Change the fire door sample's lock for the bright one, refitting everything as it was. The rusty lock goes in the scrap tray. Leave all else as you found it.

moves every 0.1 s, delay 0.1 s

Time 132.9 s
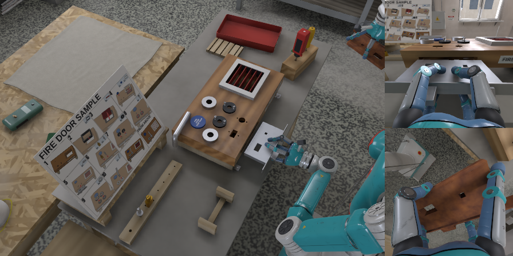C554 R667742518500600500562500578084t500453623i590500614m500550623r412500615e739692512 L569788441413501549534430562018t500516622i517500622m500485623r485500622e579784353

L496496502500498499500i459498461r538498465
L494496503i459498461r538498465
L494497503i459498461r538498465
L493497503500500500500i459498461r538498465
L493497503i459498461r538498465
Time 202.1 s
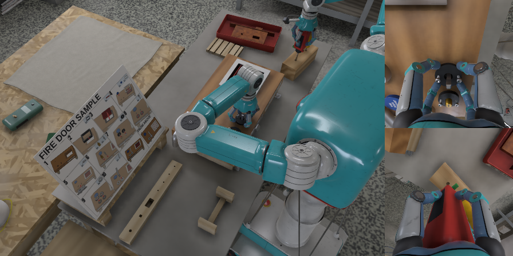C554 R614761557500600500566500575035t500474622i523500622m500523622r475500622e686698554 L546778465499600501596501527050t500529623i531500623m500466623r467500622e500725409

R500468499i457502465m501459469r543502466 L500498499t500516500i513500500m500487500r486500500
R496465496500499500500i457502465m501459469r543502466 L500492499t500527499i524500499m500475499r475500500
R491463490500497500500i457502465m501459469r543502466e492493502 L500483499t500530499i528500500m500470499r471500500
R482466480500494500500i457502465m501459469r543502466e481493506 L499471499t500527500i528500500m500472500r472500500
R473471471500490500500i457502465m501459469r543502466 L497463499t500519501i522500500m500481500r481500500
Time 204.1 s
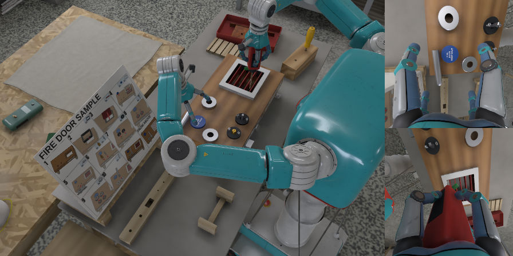C554 R549733491500600500489500599035t500474622i523500622m500522622r475500622e603694541 L498753459533594511589465529126t500572623i572500623m500427623r427500623e492717383

R465497462500487501500i457503465m501459469r543503466 L510499508505498485500
R467498464500487500500i457503465m501459469r543503466 L509499506504499488500
R471498468500488501500i457503465m501459469r543503466 L507499504502500493500
R479498476500491501500i457503465m501459469r543503466 L504499501501500497500
R487498484500495501500i457503465m501458469r543503466 L502498500
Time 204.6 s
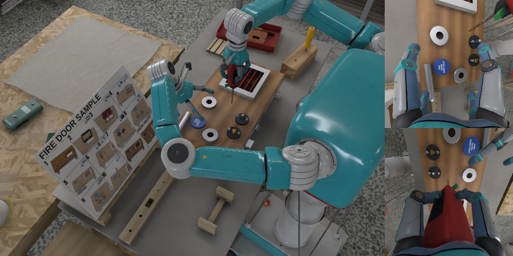C554 R533733475501600500469500595035t500474622i523500622m500522622r475500622e588693521 L502753462547587516582450528126t500572623i572500623m500427623r427500623e492721384

R494498492i457503465m501458469r543503466
Rt500531480i457503465r543503466
R501497500i457503465m501458468r543503466
Ri457503465m501458468r543503466
Ri457503465m501458468r543503466
R501498499500499500500i457503465m501458468r543503466
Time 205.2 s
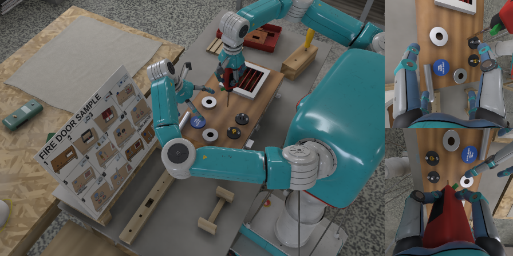C554 R532733474500600500468500595035t500474622i523500622m500522622r475500622e586693519 L502753462547587516582450528126t500572623i572500623m500427623r427500623e492721384

Ri457503465m501458468r543503466
R501498499500500500500i457503465m501458468r543503466
Ri457503465m501458468r543503466
Ri457503465m501458468r543503466
Ri457503465m501458468r543503466
Ri457503465m501458468r543503466
Ri457503464r543503466
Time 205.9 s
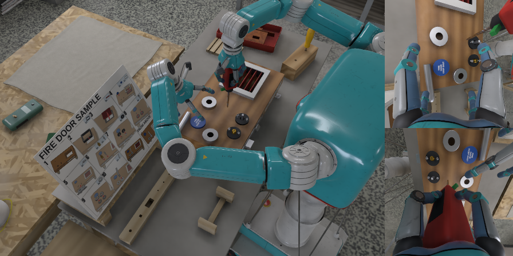C554 R532733474500600500468500595035t500474622i523500622m500522622r475500622e586694519 L502753462547587516582450528126t500572623i572500623m500427623r427500623e492721384

Ri457503464r543503466
Ri457503464r543503466
Ri457503464m501458467r543503466
Ri457503464m501458467r543503466
Ri457503465m501458468r543503466
Ri457503465m501458468r543503466 L504499500
Ri457503464m501458467r543503466 L509499500
Ri457503464m501458467r543503466 L513500501
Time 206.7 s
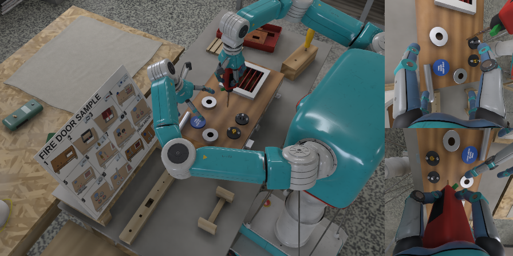C554 R532733474500600500468500595035t500474622i523500622m500522622r475500622e586694519 L503753462547587516582450528126t500572623i572500623m500427623r427500623e492721384

Ri457503464m501458467r543503466 L513499501
Ri457503464m501458467r543503466 L512499502
Ri457503464m501458467r543503466 L511499502
Ri457503464m501458467r543503466 L510499502
Ri457503464m501458467r543503466 L509498502
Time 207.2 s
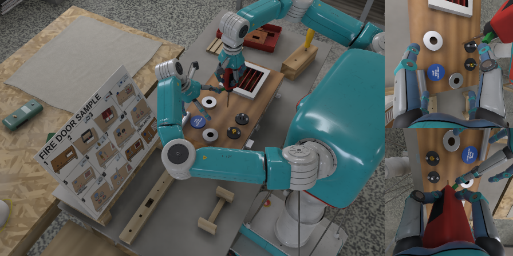C554 R532733474500600500468500595035t500474622i523500622m500522622r475500622e586694519 L509754463547587516582450528126t500570624i572500623m500427623r427500623e492722384

R501498499i457503464m501458467r543503466 L507498502t500503499
Ri457503464m501458467r543503466
Ri457503464m501458467r543503466 L498498498
Rt500531481i457503465m501458467r543503466 L492498494
Ri457503465m501458467r543503466 L484498488
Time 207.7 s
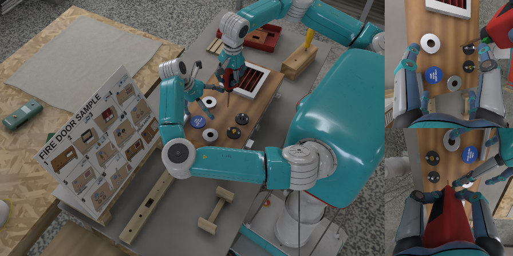C554 R532733474500600500468500595035t500474622i523500622m500522622r475500622e586694519 L509753463547587516582450528126t500573623i572500623m500427623r427500623e492722384

Ri457503465m501458467r543503466 L475499480
Ri457503464m501458467r543503466 L477500470499500503500
Ri457503465m501458467r543503466 L490501460497500508500
Ri457503465m501458467r543503466 L503502453496501511500
Ri457503465m501458467r543503466 L511502451496501512500
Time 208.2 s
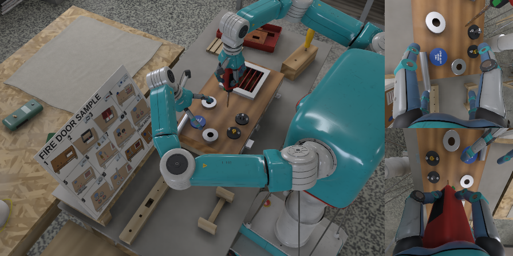C554 R532734474500600500468500595035t500474622i523500622m500522622r475500622e586694519 L500754448540591514586457529126t500573623i572500623m500427623r427500623e492719368

Ri457503465m501458467r543503466 L515502452496501513500
Ri457503465m501458467r543503466 L516502452495502513500e509482457
R504498498i457503465m501458467r543503466 L516503452495502512500
R508498496i457503465m501458467r543503466 L516503452496501512500
R513498493501500500500i457503464m501458467r543503466 L515502454496501512500
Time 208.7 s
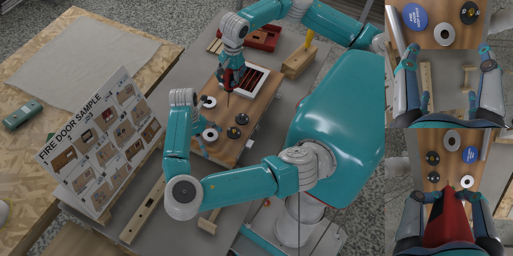C554 R533734473500600500468500595035t500474622i523500622m500522622r475500622e587694520 L507757422518598506594482529126t500573623i572500623m500427623r427500623e498711344

R520500490i457503464m501458467r543503466 L514502457496501511500
R520501490501500500500i457503464m501458467r543503466 L511502465497501509500
R516501492i457503465m501458467r543503466 L508501476497501506500
R510500494i457503465m501458467r543503466 L505499486498500503500
R504498497500500500500i457503464m501458467r543503466 L502499494
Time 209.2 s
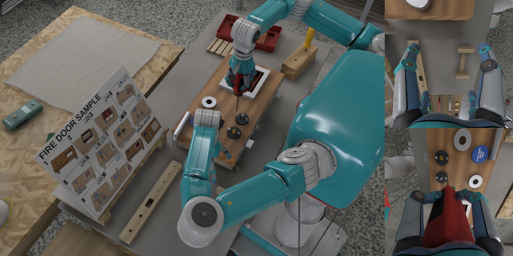C554 R541735469500600502468498595035t500474622i523500622m500522622r475500622e588694522 L512759402500600500596500528126t500573623i572500623m500427623r427500623e506704330

Ri457503464m501458467r543503466
Ri457503465m501458467r543503466
Ri457503465m501458467r543503466
Ri457503465m501458467r543503466
Ri457503464m501458467r543503466
Ri457503464m501458466r543504466
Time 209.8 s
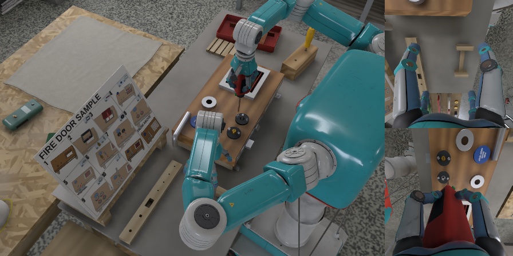C554 R541735469500600502468498595035t500474622i523500622m500522622r475500622e588694522 L512759402500600500596500528126t500573623i572500623m500427623r427500623e506704330

Ri457503464m501458466r543504466
Ri457503464m501458466r543504466
Ri457503464m501458466r543504466
R501500499i457503464m501458466r543504466
R501502499i457503464m501458466r543504466
R501504499i457503464m501458466r543504466
R501504499i457503464m501458466r543504466
R501505499i457503464m501458466r543504466
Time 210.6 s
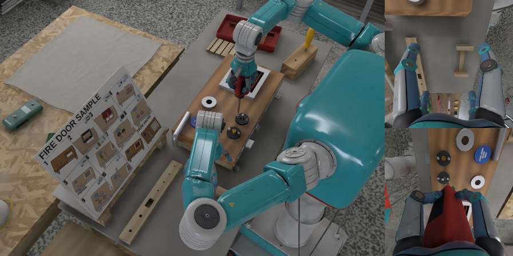C554 R541737469500600502468498595035t500474622i523500622m500522622r475500622e588695522 L512759402500600500596500528126t500573623i572500623m500427623r427500623e506704330

R501505499i457504464m501458466r543504466
R500505499i457504464m501458466r543504466
R500505499i457504464m501458466r543504466
R501505500i457504464m501458466r543504466
R501506500i457504464r543504466
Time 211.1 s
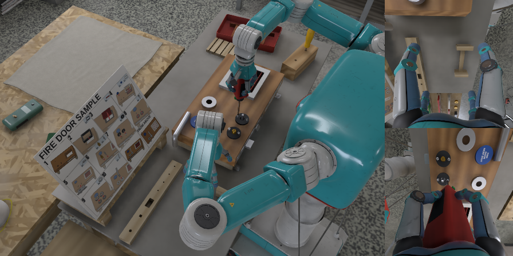C554 R541739468499600502468498595035t500474622i523500622m500522622r475500622e587696522 L512759402500600500596500528126t500573623i572500623m500427623r427500623e506704330

Ri457504464m501458467r543504466
R500507500i457504465m501458468r543504467
R501507500i457504465m501458468r543504467
R501507500i457504465m501458468r543504467
Rt500530481i457504464m501458467r543504466
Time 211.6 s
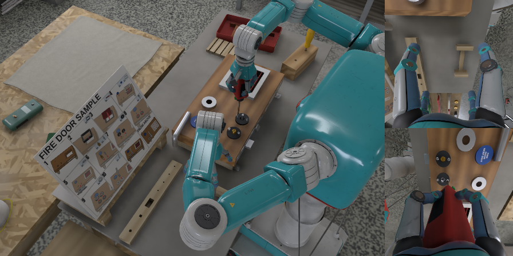C554 R541740468499600502468498595035t500474622i523500622m500522622r475500622e588696522 L512759402500600500596500528126t500573623i572500623m500427623r427500623e506704330

R500508500i457504464m501458467r543504466
Ri457504464m501458467r543504466
R501508500i457504465m501458468r542504467
Ri457504465m501458468r542504467
R501508500i457504465m501458468r542504467
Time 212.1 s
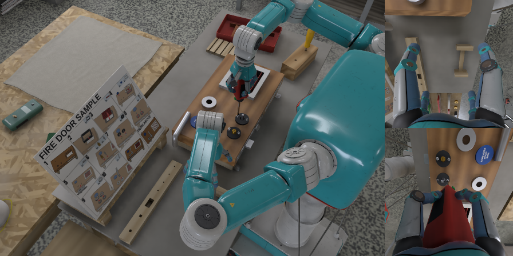C554 R541740468499600502468498595035t500474622i523500622m500522622r475500622e587697522 L512759402500600500596500528126t500573623i572500623m500427623r427500623e506704330

Rt500530482i457504465m501458467r542504467
R501508500i457504465m501458468r542504467
Ri457504465m501458468r542504467
R500508500i457504465m501458468r542504467
Ri457504465m501458467r542504467
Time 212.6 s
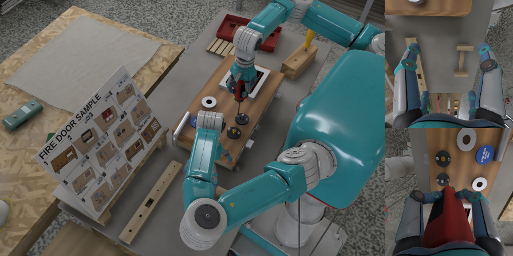C554 R541741468499600502468498595035t500474622i523500622m500522622r475500622e587697522 L512759402500600500596500528126t500573623i572500623m500427623r427500623e506704330

R501507500i457504464m501458467r542504467
Ri457504464m501458467r542504467
Ri457504464m501458467r542504467
Ri457504464m501458467r542504467
Ri457504465m501458468r542504467
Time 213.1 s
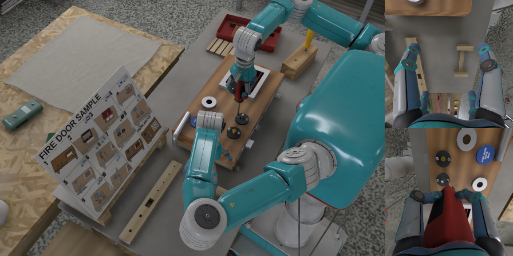C554 R541741468499600502467498594035t500474622i523500622m500522622r475500622e587697522 L512759402500600500596500528126t500573623i572500623m500427623r427500623e506704330

Ri457504465m501458468r542504467
Ri457504465m501458468r542504467
Ri457504465m501458467r542504467
Ri457504465m501458467r542504467
Ri457504465m501458467r542504467
Ri457504465m501458468r542504467
Ri457504465m501458468r542504467
Ri457504465m501458467r542504467
Ri457504465m501458467r542504467
Ri457504465m501458467r542504467
Ri457504465m501458467r542504467
R500504500i457504465m501458467r542504467
R500500500i457504465m501458467r542504467
R501498500500501500500i457504465m501458467r542504467
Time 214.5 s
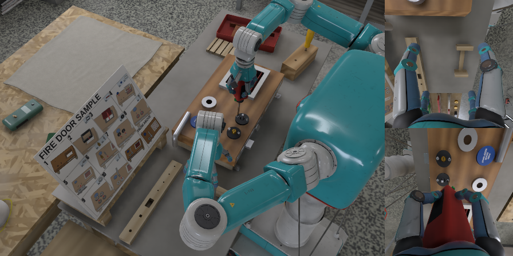C554 R541741468500600502466498594035t500474622i523500622m500522622r475500622e587697522 L512759402500600500596500528126t500573623i572500623m500427623r427500623e506704330

R501498500500497500500i457504464m501458466r542504467
R501496500500497500500i457504464m501458466r542504467
R501494500500499500500i457504464m501458466r542504467
R500489499i457504464m501458466r542504467
R500483499i457504464m501458466r542504467
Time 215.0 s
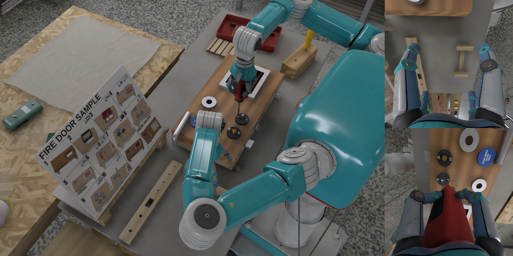C554 R541739468499600502462498593035t500474622i523500622m500522622r475500622e587696522 L512759402500600500596500528126t500573623i572500623m500427623r427500623e506704330

R497484493500501500500i457504464m501458466r542504467
R491490483500502500500i457504464m501458466r542504467
R487495475500503500500i457504464m501458466r542504467
R486497472500503500500i457504464m501458466r542504467
R488498474500503500500i457504464m501458466r542504467
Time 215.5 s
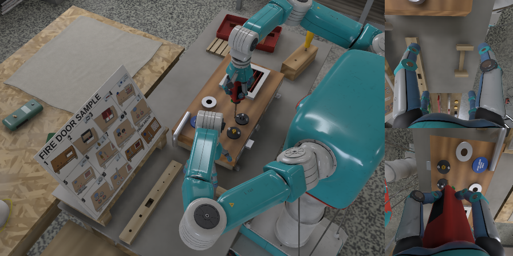C554 R535736458500600502466498594035t500474622i523500622m500522622r475500622e583694512 L512759402500600500596500528126t500573623i572500623m500427623r427500623e506704330

R490498479i457504464m501458466r542504467
R493498486500501501500i457504464m501458466r542504467
Ri457504464m501458466r542504467
Ri457504464m501458466r542504467
Ri457504464m501458466r542504467
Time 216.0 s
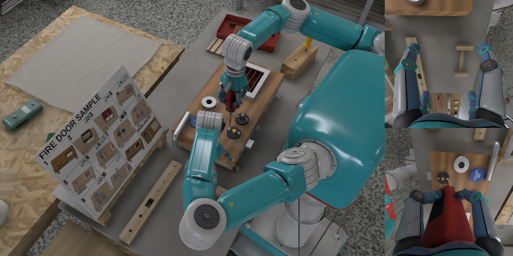C554 R532736453499600502468498595035t500474622i523500622m500522622r475500622e581693505 L512759402500600500596500528126t500573623i572500623m500427623r427500623e506704330

Ri457504464m501458466r542504467
Ri457504464m501458466r542504467
Ri457504464m501458466r542504467
Ri457504464m501458466r542504467
Ri457504464m501458466r542504467
R501500499i457504464m501458466r542504467
R501504498i457504464m501458466r542504467
R500507497i457504464m501458466r542504467
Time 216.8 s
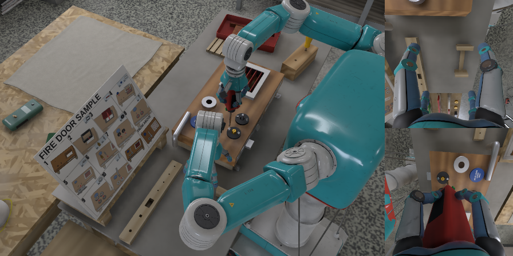C554 R532737453499600502468498595035t500474622i523500622m500522622r475500622e581694505 L512759402500600500596500528126t500573623i572500623m500427623r427500623e506704330

R500507498i457504464m501458466r542504467
R501506499i457504464m501458466r542504467
R501506499i457504464m501458467r542504468
R501506499i457504464m501458467r542505467
R501507499i457504465m501458468r542505468
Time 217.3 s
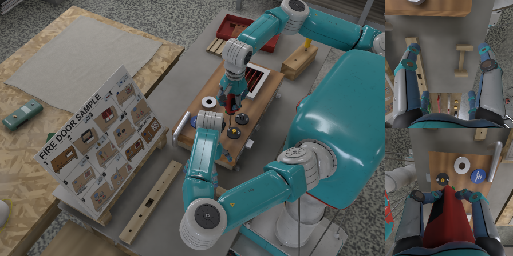C554 R532739452499600502468498595035t500474622i523500622m500522622r475500622e580695505 L512759402500600500596500528126t500573623i572500623m500427623r427500623e506704330

R500507500i457504465m501458468r542505468
R500508500i457504465m501458468r542505468
Ri457504464m501458467r542505468
Ri457504464m501458468r542505468
R500508500i457504464m501458468r542505468
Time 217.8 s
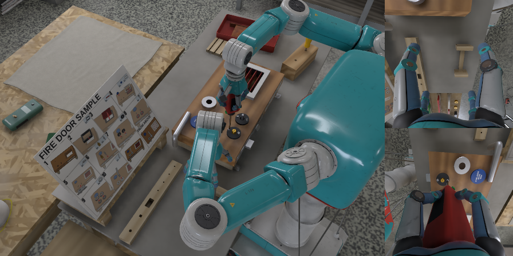C554 R532740452499600502468498595035t500474622i523500622m500522622r475500622e580695505 L512759402500600500596500528126t500573623i572500623m500427623r427500623e506704330

R501509500t500529483i457504465m501458468r542505468
Ri457504465m501458468r542505468
R500509499t500531481i457500466m500458466
hold
hold
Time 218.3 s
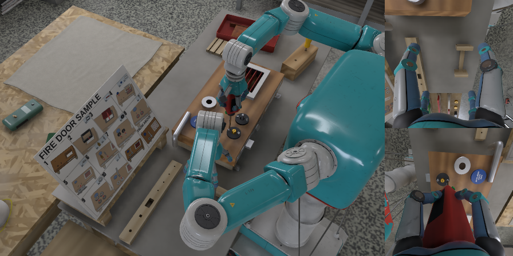C554 R532740452499600502468498595035t500474622i523500622m500522622r475500622e580696505 L512759402500600500596500528126t500573623i572500623m500427623r427500623e506704330

R500509500
hold
R501509500
hold
R500509500
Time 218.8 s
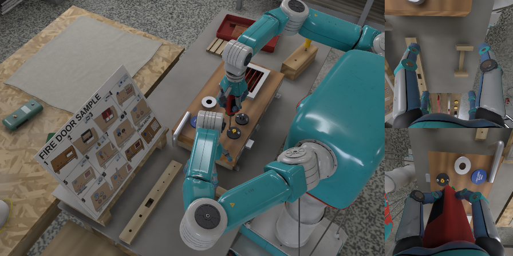C554 R532741452499600501468498595035t500474622i523500622m500522622r475500622e580696505 L512759402500600500596500528126t500573623i572500623m500427623r427500623e506704330

hold
hold
hold
hold
R500506499
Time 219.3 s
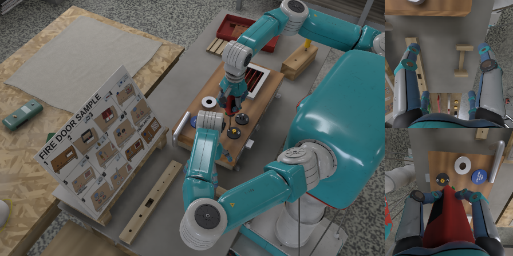C554 R532741453499600502466498594035t500474622i523500622m500522622r475500622e580696505 L512759402500600500596500528126t500573623i572500623m500427623r427500623e506704330

hold
hold
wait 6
R500502500
R500499500
R500498500500499500500
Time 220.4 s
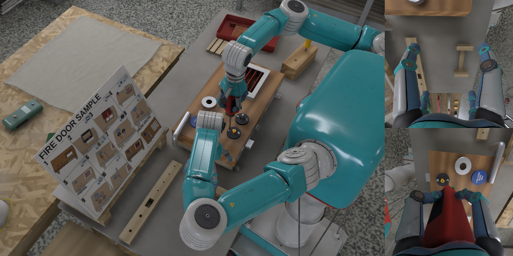C554 R532741452499600502466498594035t500474622i523500622m500522622r475500622e580696505 L512759402500600500596500528126t500573623i572500623m500427623r427500623e506704330

R500497500500496500500
R500495500
R501492499
R501486499
R503482499
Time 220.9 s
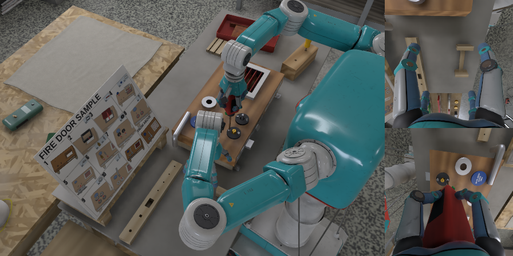C554 R532738452499600502463498593035t500474622i523500622m500522622r475500622e580695505 L512759402500600500596500528126t500573623i572500623m500427623r427500623e506704330

R512487494500502500500
R520492490500504500500
R521495490500504500500
R517496492500503500500
R510498495
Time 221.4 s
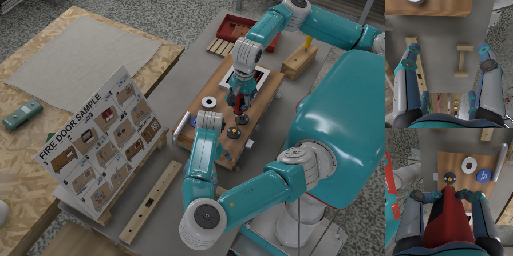C554 R541735448499600502468498595035t500474622i523500622m500522622r475500622e582692506 L512759402500600500596500528126t500573623i572500623m500427623r427500623e506704330

hold
hold
hold
hold
R500502499
R499506498
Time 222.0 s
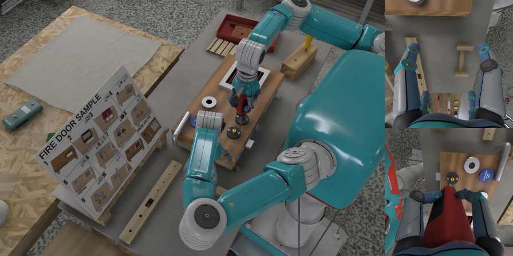C554 R541737448499600502468498595035t500474622i523500622m500522622r475500622e582693506 L512759402500600500596500528126t500573623i572500623m500427623r427500623e506704330

R499508499
R500507499
R501506500
R501505500
R501506500
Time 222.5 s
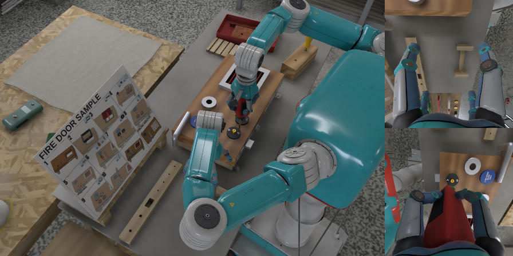C554 R540739448499600502468498595035t500474622i523500622m500522622r475500622e581694506 L512759402500600500596500528126t500573623i572500623m500427623r427500623e506704330

R500507500
R500507500
hold
R501508499
hold
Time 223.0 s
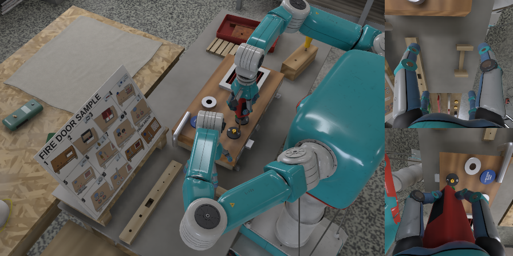C554 R540740448499600501468498595035t500474622i523500622m500522622r475500622e581694507 L512759402500600500596500528126t500573623i572500623m500427623r427500623e506704330

R500508500
R500508500
R500508500
hold
R501508499
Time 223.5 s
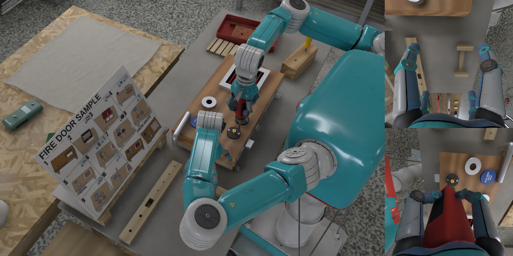C554 R540740448499600501468498595035t500474622i523500622m500522622r475500622e581695507 L512759402500600500596500528126t500573623i572500623m500427623r427500623e506704330

R501509499
hold
R500509500
hold
R500508500
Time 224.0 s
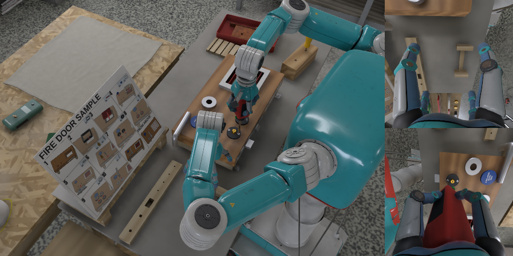C554 R540741448499600502468498595035t500474622i523500622m500522622r475500622e581695507 L512759402500600500596500528126t500573623i572500623m500427623r427500623e506704330

hold
hold
hold
hold
hold
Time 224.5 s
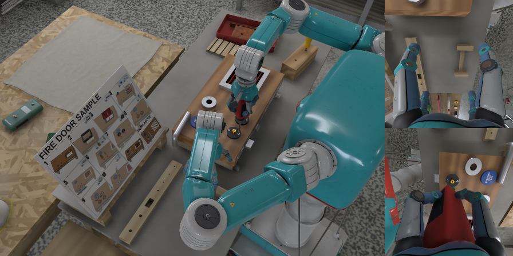C554 R540741448499600502468498595035t500474622i523500622m500522622r475500622e581695507 L512759402500600500596500528126t500573623i572500623m500427623r427500623e506704330

hold
hold
hold
hold
hold
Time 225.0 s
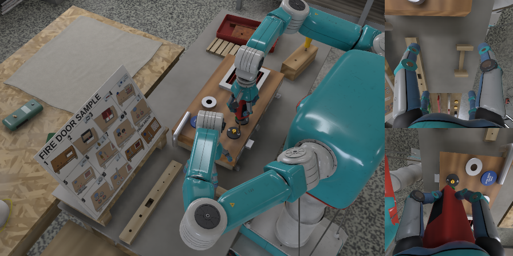C554 R540742448499600502466498594035t500474622i523500622m500522622r475500622e581696507 L512759402500600500596500528126t500573623i572500623m500427623r427500623e506704330

hold
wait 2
R500502500
R500499500
R500498500500499500500
R500497500500496500500
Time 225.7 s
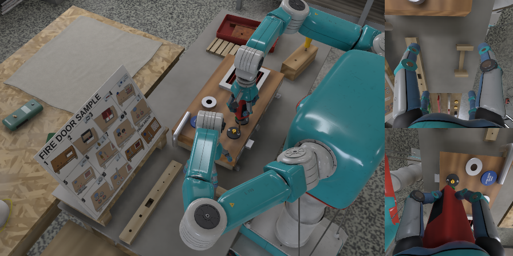C554 R540741448499600502466498594035t500474622i523500622m500522622r475500622e581695507 L512759402500600500596500528126t500573623i572500623m500427623r427500623e506704330

R500495500
R501492500
R501485500
R503481502
R508486511500501501500
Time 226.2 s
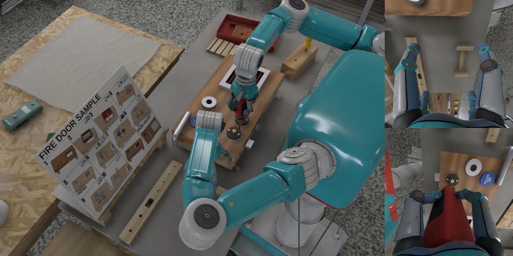C554 R541737448499600502463498593035t500474622i523500622m500522622r475500622e582693507 L512759402500600500596500528126t500573623i572500623m500427623r427500623e506704330

R513493522500502500500
R515496528500503500500
R516497527500503500500
R514498522500503500500
R511498517
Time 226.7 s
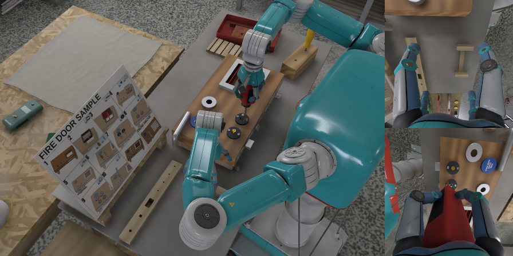C554 R547735460499600502467498594035t500474622i523500622m500522622r475500622e588693520 L512759402500600500596500528126t500573623i572500623m500427623r427500623e506704330

R506498509
hold
R501498499
hold
hold
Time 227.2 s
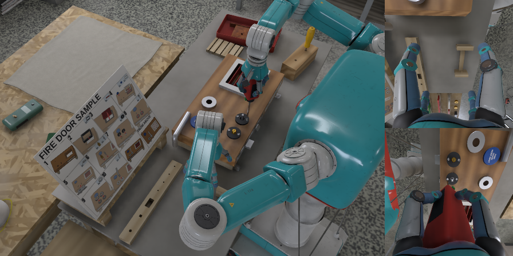C554 R550736464499600502468498595035t500474622i523500622m500522622r475500622e589693523 L512759402500600500596500528126t500573623i572500623m500427623r427500623e506704330

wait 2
R501502499
R501507499
R501508499
R500507499
R501506499
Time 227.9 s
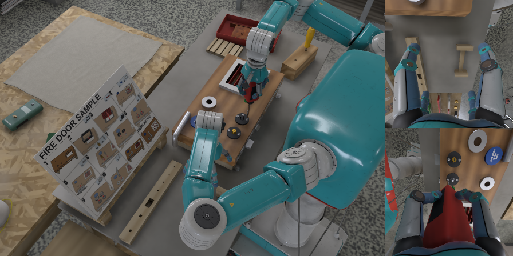C554 R549739464499600502468498595035t500474622i523500622m500522622r475500622e588695523 L512759402500600500596500528126t500573623i572500623m500427623r427500623e506704330

R501505500
R501506500
R500507500
hold
R501507500
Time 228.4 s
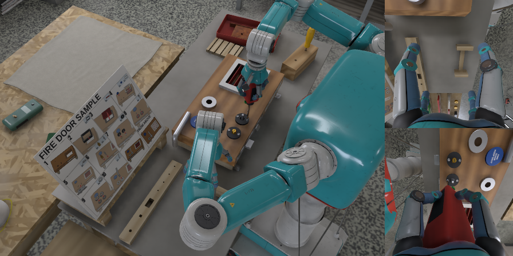C554 R549740463498600502468498595035t500474622i523500622m500522622r475500622e588695523 L512759402500600500596500528126t500573623i572500623m500427623r427500623e506704330

R501507501
R500508501
hold
R500508500
R501508500
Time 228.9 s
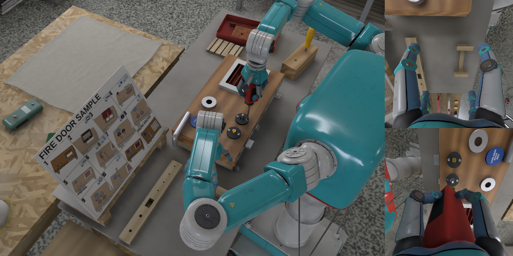C554 R549740463498600502468498595035t500474622i523500622m500522622r475500622e588696523 L512759402500600500596500528126t500573623i572500623m500427623r427500623e506704330

R501508500
R500508500
R500508500
hold
R501508501
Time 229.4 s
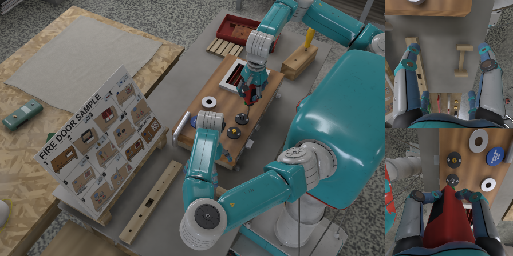C554 R549741463498600502468498595035t500474622i523500622m500522622r475500622e588696523 L512759402500600500596500528126t500573623i572500623m500427623r427500623e506704330

R501509501
hold
R500508500
R500508500
hold
